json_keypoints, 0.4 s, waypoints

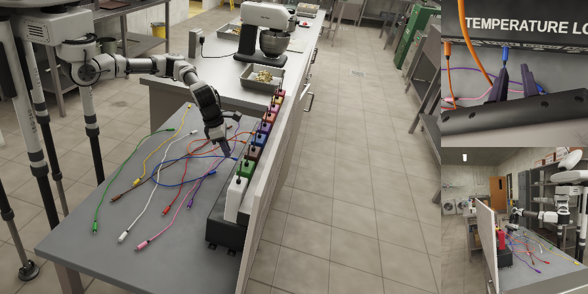R 780 46 80, 40 13 -91, 29 -96 -1, 23. Base. Camera 1002 -885 717, -22 81 -55, 95 31 9
{"arm": {"points": [732.0, 30.5, 189.3, 773.7, 66.9, 80.7, 786.2, 25.9, 80.2]}, "base": [0.0, 0.0, 0.000]}

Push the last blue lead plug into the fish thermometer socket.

{"arm": {"points": [700.4, -52.9, 186.0, 729.0, 6.4, 83.4, 758.6, -24.5, 82.7]}, "base": [0.0, -0.1, 0.000]}
